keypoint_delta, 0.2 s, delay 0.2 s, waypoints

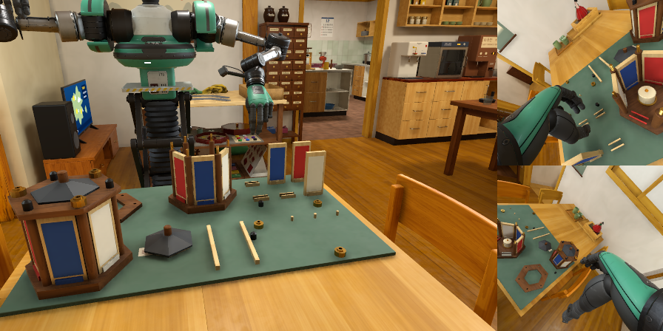R -579 -90 918, 1 100 0, 55 -1 -83, 96, tips 15 -12 123, 21 106 124, 4 106 125, -13 107 122, -28 104 102. L 16 239 1012, -3 100 0, -21 -1 98, 31, tips 15 -24 125, 23 -70 125, 6 -70 126, -10 -40 66, -21 -39 60. Base. Camera 468, 0 34 94, 100 0 0

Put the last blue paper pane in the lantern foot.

R500500500501500501499500500 L565517558502500504505499496t500500500i500500500m500500500r500500500l500500500 B500501500
